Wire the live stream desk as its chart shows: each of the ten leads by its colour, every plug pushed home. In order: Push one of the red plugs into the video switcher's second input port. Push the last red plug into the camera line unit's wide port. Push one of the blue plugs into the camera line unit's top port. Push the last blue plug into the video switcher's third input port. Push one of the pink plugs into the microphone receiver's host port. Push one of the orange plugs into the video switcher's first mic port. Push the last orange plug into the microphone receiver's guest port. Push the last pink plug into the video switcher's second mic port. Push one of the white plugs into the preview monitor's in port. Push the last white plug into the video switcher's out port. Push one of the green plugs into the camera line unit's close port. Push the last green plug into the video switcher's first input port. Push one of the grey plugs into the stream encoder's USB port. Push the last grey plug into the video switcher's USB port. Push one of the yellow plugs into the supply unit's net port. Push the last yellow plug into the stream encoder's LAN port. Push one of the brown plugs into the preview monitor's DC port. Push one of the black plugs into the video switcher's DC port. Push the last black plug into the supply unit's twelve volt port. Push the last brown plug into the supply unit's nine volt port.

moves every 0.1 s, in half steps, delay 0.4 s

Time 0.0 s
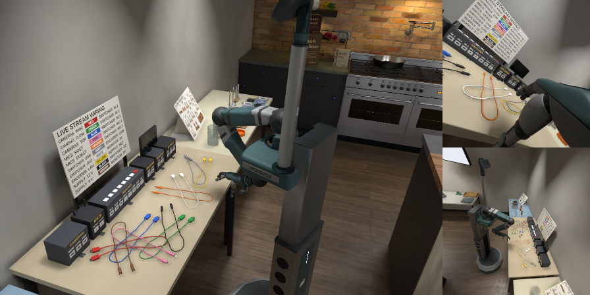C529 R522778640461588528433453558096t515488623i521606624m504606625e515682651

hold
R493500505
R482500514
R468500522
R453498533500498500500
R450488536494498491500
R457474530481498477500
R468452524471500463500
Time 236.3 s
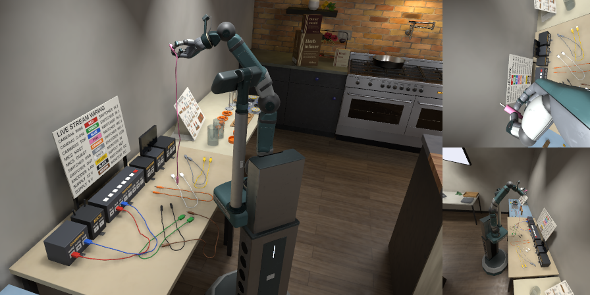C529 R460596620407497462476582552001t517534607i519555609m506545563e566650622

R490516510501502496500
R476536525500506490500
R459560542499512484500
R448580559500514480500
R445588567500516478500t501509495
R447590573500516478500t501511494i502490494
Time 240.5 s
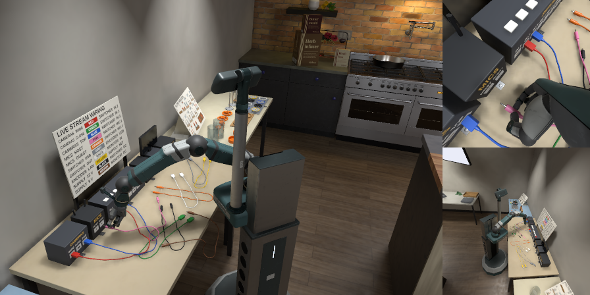C529 R390789563459569440518571568001t517534607i520555609m506545563e487697598

Rt502507496i501491494
hold
hold
R500500500500500500500
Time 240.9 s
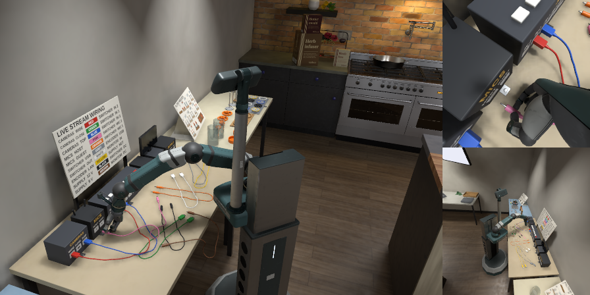C529 R385796565458568440519571568001t517534607i519555609m506545563e483704598

hold
R500498500
R504488499
R510474498
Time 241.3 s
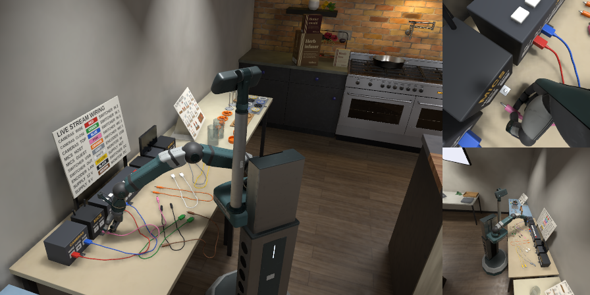C529 R385796565457568440519571568001t518534607i519555609m506545563e483704599

R516454501500500498500
R522440510501502494500
R529434537504510487500
R534438565505518481500t501509496i502490494
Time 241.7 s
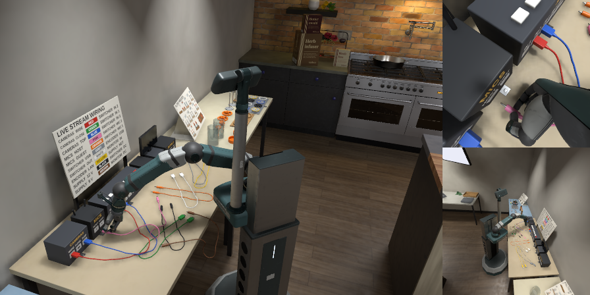C529 R385795565457568440519571568001t518534607i519554609m506545563e483703599

R531454569504518479500t501511495i502489493
R523474557503514483500t501512494i503488492
R512490532502508489500t501514493i502486491
Rt501513493i501487491
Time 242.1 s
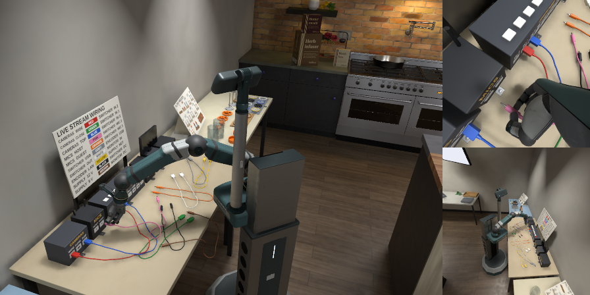C529 R390784569459570442524570568001t518534607i519555609m506545563e487694601

R502500502t501509496i502491494
Rt500508496
hold
B498500503
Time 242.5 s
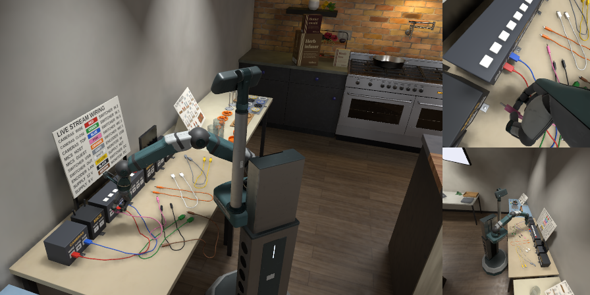C529 R395777580461576448539565566001t518534607i519555609m506545563e489689605

B489500515
B477499534
R502498491 B467499549
B463498554
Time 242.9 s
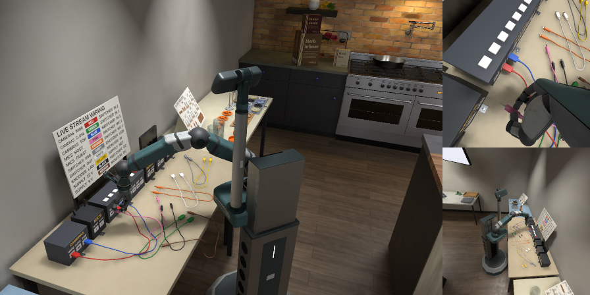C529 R396778580462577448539564566001t518534607i520555609m506545563e489689605

B465498550
B474499537
B487500518
R497500507 B504500511
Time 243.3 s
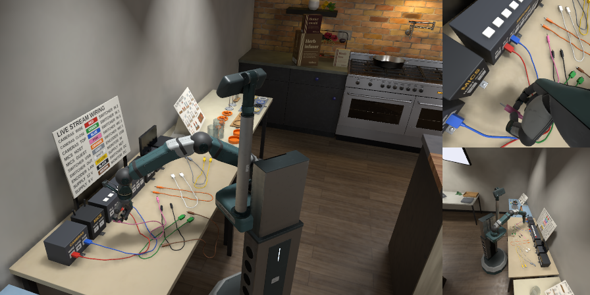C529 R403778558466577445533564569001t518534607i520555609m506545563e494689591

R498500509 B522500520
R499500504 B537501537
R500500500 B547502549
B550502552
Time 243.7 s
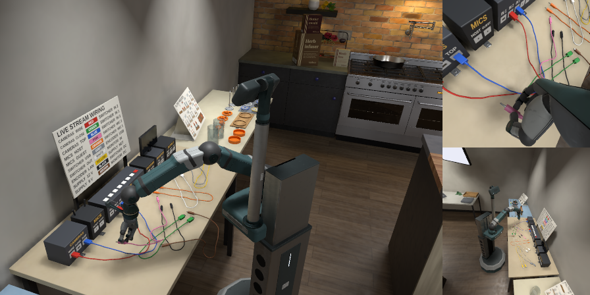C529 R415777529473577442525564573001t518534607i520555609m506545563e502689573

R500500498 B547502548
B537501537
R502500498 B521500521
hold
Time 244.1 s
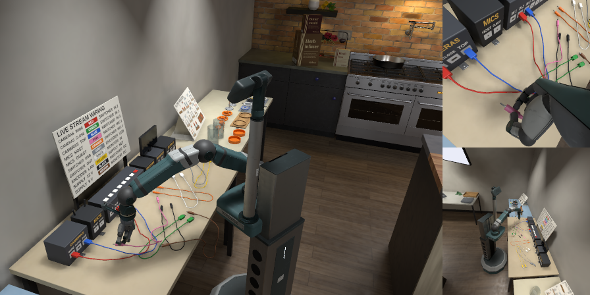C529 R413777525478577439518564574001t518534607i520555609m506545563e495689577

R502498502
hold
hold
hold
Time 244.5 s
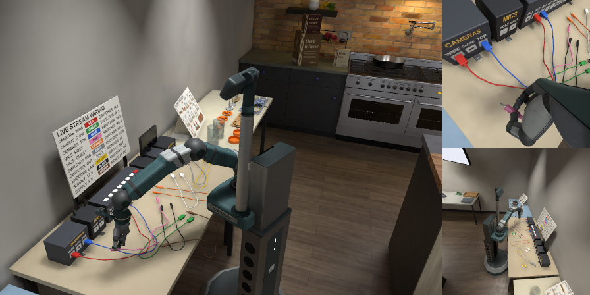C529 R410778520486577437510564576001t518534607i520555609m506545563e487689580

hold
R490500522500504500500
R477502551500510500500
R461506583500516500500
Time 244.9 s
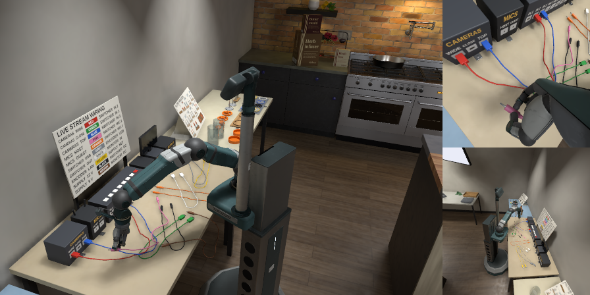C529 R411778520485577437510564576001t518534607i520555609m506545563e487689580

R450512603500520500500
R444518614500522500500
R444524616500522500500t501508496
R445528610500522500500t501509495
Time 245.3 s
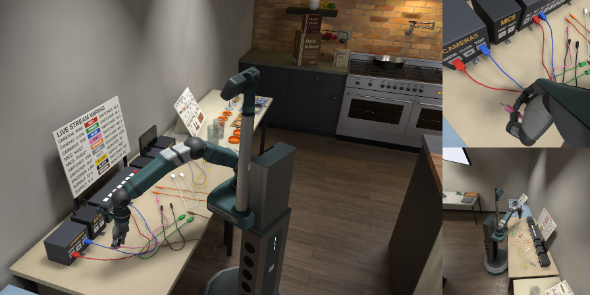C529 R408778525483577438512564576001t518534607i520555609m506545563e486688582

R449536599500520500500t501509496
R458546571500514500500t501510495i501490493
R467554543500508500500t501512494i502488492
R477548521t501513493i502487491
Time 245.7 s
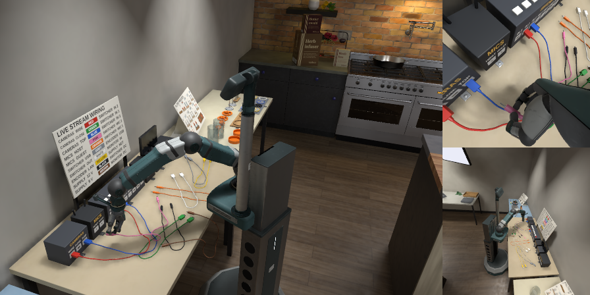C529 R396781548474576441524564573001t518534607i520555609m506545563e480688592

R485534509500504502500t501515492i502486490
R494516503t501514493i503487491
R498504500500500500500t501509495i502490494
Rt501508496i502492495
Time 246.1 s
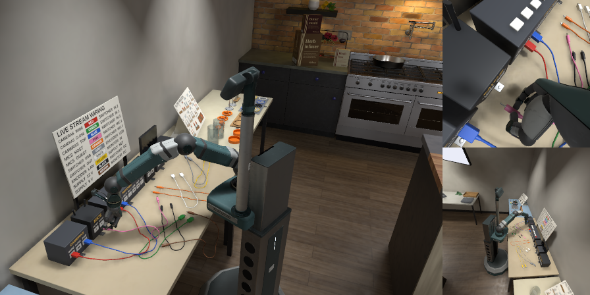C529 R387791564468577444532564570001t518534607i520555609m506545563e474694598

hold
R502500500
hold
hold
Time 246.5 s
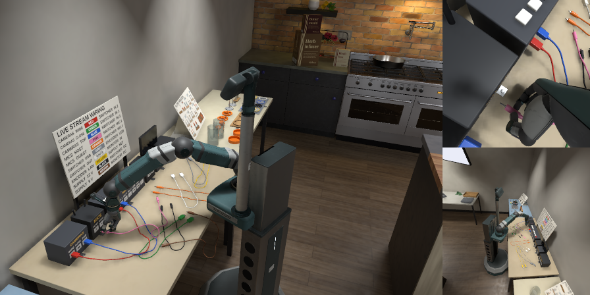C529 R385796565467577445533564569001t518534607i519554609m506545563e472698598

hold
hold
R491500506497504507500
R481500510496506511500
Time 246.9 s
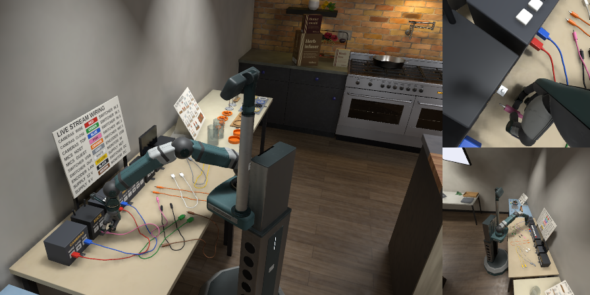C529 R385796565467577445533564570001t518534607i521555609m506545563e472698598

R483498509498504509500
R489498506
R491500504
R491500504
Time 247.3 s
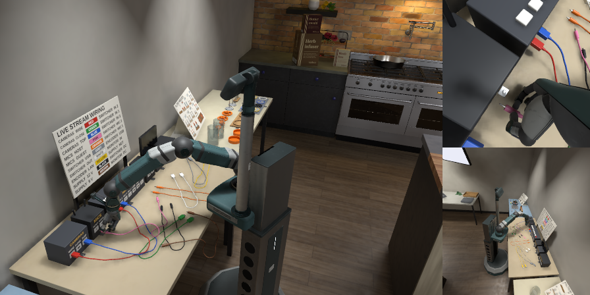C529 R384796566464575445532566568001t518534607i521555609m506545563e472698598

R493500503
R494500503
hold
Rt502509495i500490493
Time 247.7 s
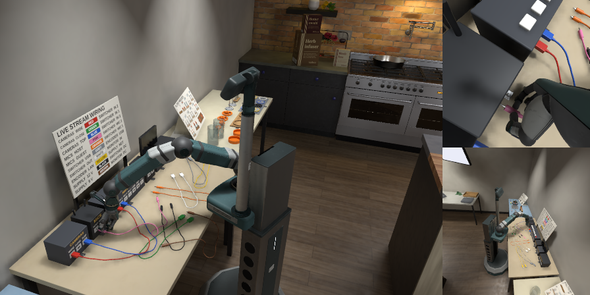C529 R381796567462574444531567567001t518534607i521555609m506545563e471698599

R498498500t502511494i500489492
Rt502513493i500487491
Rt502514493i499486490
Rt503512494i502487492
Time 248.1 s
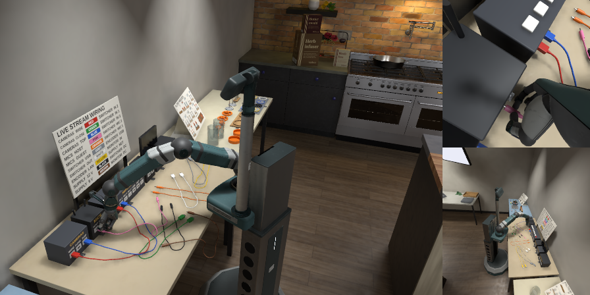C529 R380796567462574444531567567001t518534607i521555609m506545563e471699599

Rt503514493i503487491
R500502502t503515492i503485490
R496502503t503516491i504485489
R493502503
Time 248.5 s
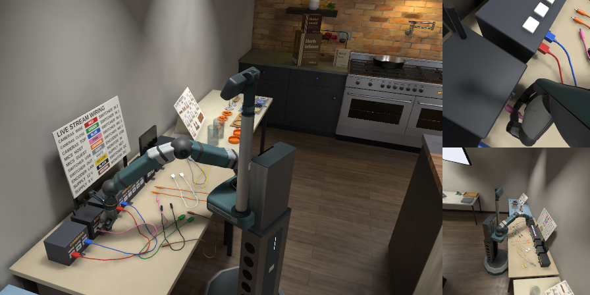C529 R380795567461574444531567567001t517534607i519555609m506545563e471699599

R489502506500502500500
R487500507
R487500505
R485500505500502500500
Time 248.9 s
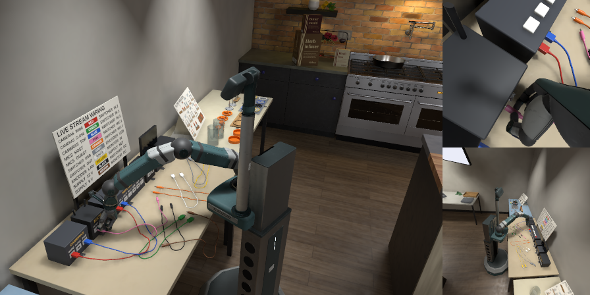C529 R379796567462574444531567568001t517534607i519555609m506545563e470700599

R483500505
R481500506500502500500
hold
hold
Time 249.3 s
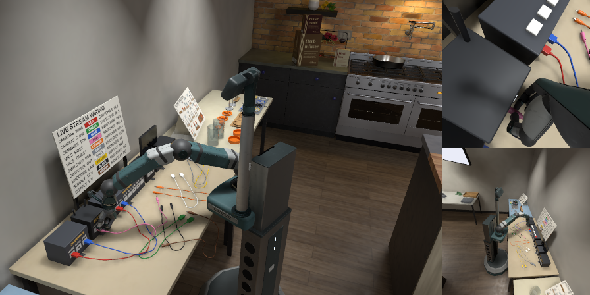C529 R378796568461574445531567567001t516534607i519555609m506545563e469701599

hold
hold
R496498499t504511495i502489493
R499498496t501503499i501497499
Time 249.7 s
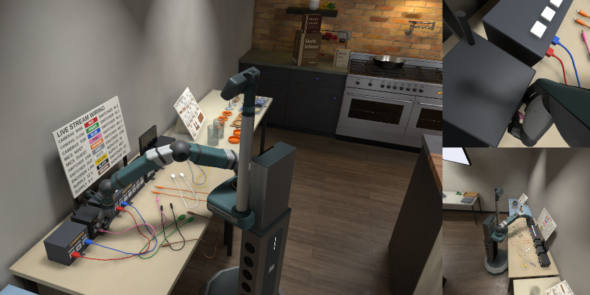C529 R376796569461574445532567567001t515534607i519555609m506545563e469703600

Rt499498500i499502500
Rt499496500i497504500
R497498496t500493500i498508499m500500501
R501498494500498500500t501492501i498511498m500499505
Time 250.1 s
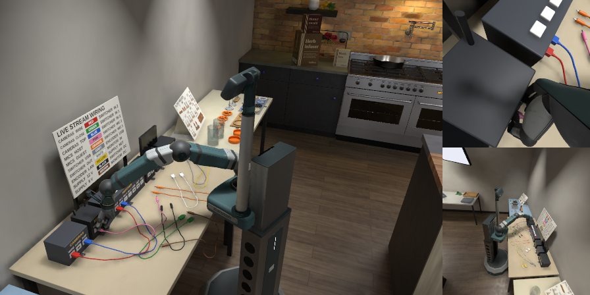C529 R376796569461574445532567567001t516535607i521555609m506545563e469703600

R507486495t502498500i498508499m500498507
R513472495t502501500i499503500m500498507
R519454494500498500500i500499500m500499507
R526444499
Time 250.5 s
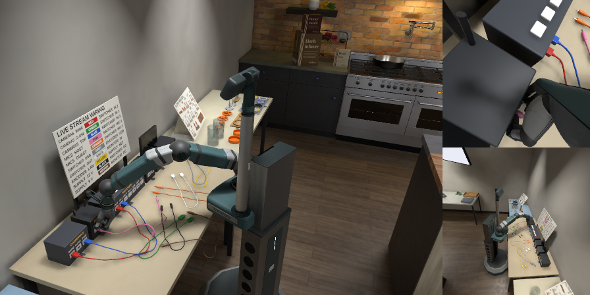C529 R376796568461574445532567567008t515530607i519560609m506545563e469703600

R533448526t501500500
R540460560502502500500
R546478591502506498500
R550490613502510498500m500500501
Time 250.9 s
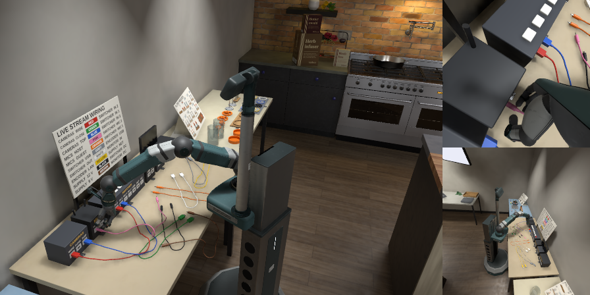C529 R379788567462574444531567567010t517529607i517565608m506543572e471698599

R552494625502512498500
R554494626502512498500
R559496621502512498500
R565496620502514498500
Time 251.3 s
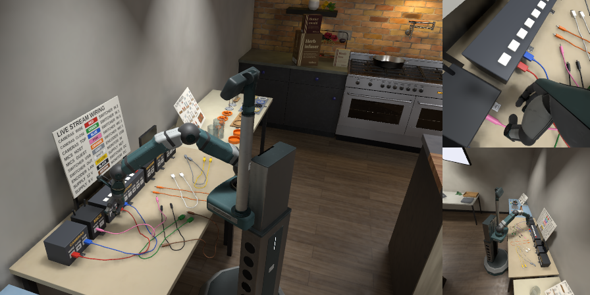C529 R388781581460574446533567567010t517529607i517565608m506543573e478684605

R571496619501514496500
R573496617501514496500
R576496612502516498500
R579494609502518498500
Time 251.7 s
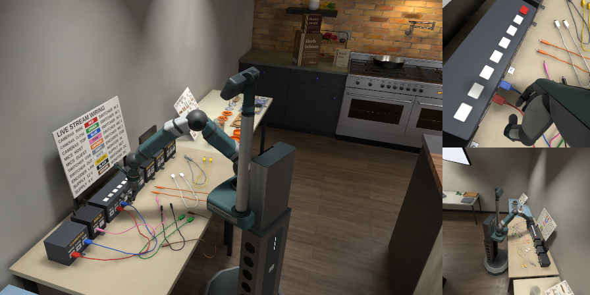C529 R400780608456575451539566564010t518529607i517565608m506543574e487673617

R585494606501518496500
R589496605499520496500
R592496601500520498500
R596494600500522498500
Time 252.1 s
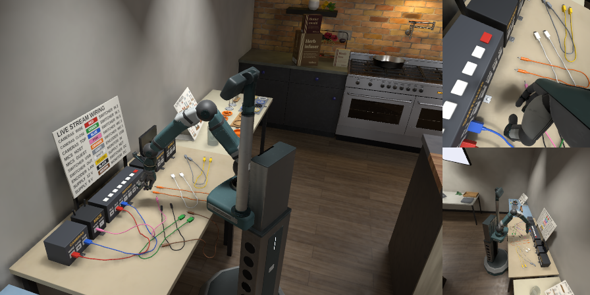C529 R417779632451576457547565560010t518529607i517565608m506543574e497665627

R599494595499524496500
R602496591499526496500
R604496588500526498500
R608494586500528498500
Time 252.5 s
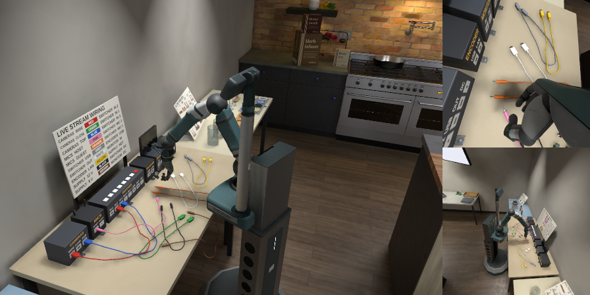C529 R436778654447577464557564552010t518529607i517565608m506543574e508659634

R611494581500530498500
R614496576500530498500
R618496574498532498500
R619494571498534498500
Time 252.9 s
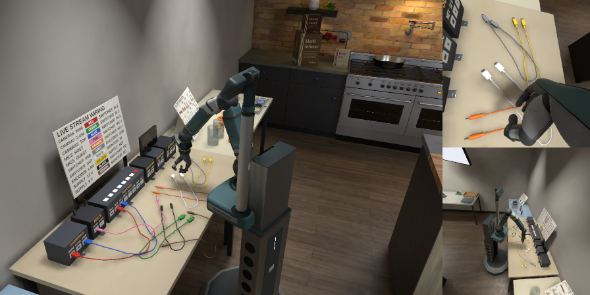C529 R458777673442578475567563540010t518529607i517565608m506543574e520655637

R620494565498536498500
R623494560498536498500
R626494556498536498500
R621494551498534498500
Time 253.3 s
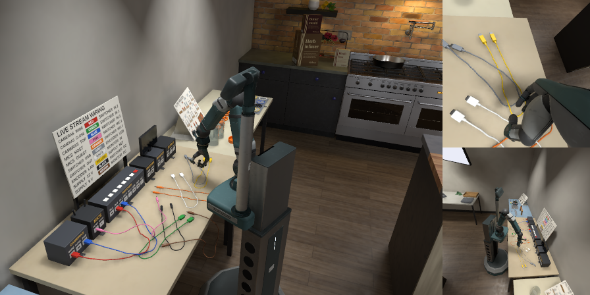C529 R483776689439578488575562523010t518529607i517565608m506543574e531653638

R599494540500528500500
R571496530500520500500
R537498515500512500500
R514500508
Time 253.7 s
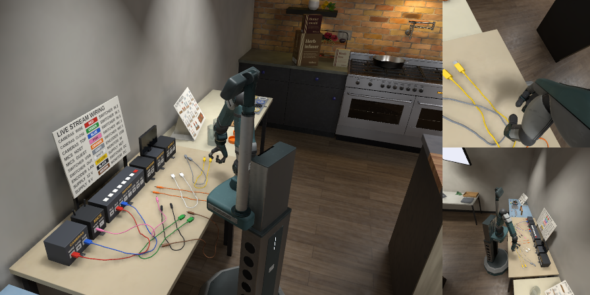C529 R509774702439579503579561502010t518529607i517565608m506543574e538652638

hold
hold
B499500501
B494500508
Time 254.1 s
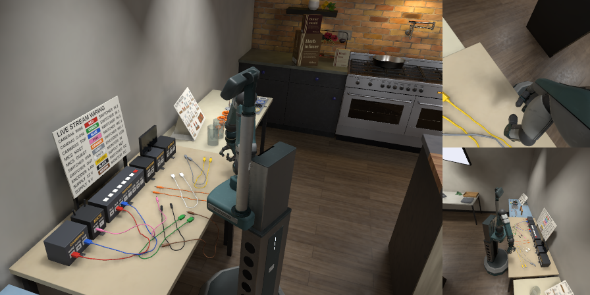C529 R521774707440579511579561492010t518529607i517565608m506543574e541652639

B483500519
B470499531
R503498495 B459499541
B450498551
